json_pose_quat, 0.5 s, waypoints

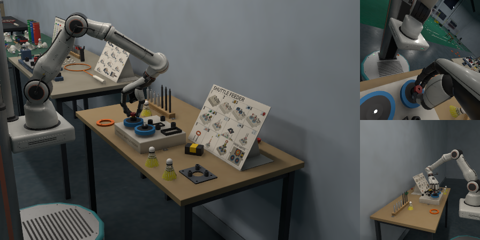R 474 -152 130, 0 0 -100, -63 77 0, 23, tips 23 44 177, 34 87 178, 9 88 178, -15 61 79, -31 60 72. Base. Camera -449 -2086 875, 49 80 -35, 85 -53 0
{"arm": {"position": [0.474, -0.152, 0.130], "rotation": [0.001, 0.336, -0.942, -0.001], "gripper": 0.023, "thumb": [0.023, 0.044, 0.177], "index": [0.034, 0.087, 0.178], "middle": [0.009, 0.088, 0.178], "ring": [-0.015, 0.061, 0.079], "little": [-0.031, 0.060, 0.072]}, "base": [0.000, 0.000, 0.000]}

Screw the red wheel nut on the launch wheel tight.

{"arm": {"position": [0.474, -0.150, 0.130], "rotation": [-0.003, 0.612, -0.791, -0.003], "gripper": 0.040, "thumb": [0.021, 0.034, 0.177], "index": [0.034, 0.096, 0.178], "middle": [0.009, 0.097, 0.178], "ring": [-0.015, 0.058, 0.088], "little": [-0.030, 0.057, 0.080]}}
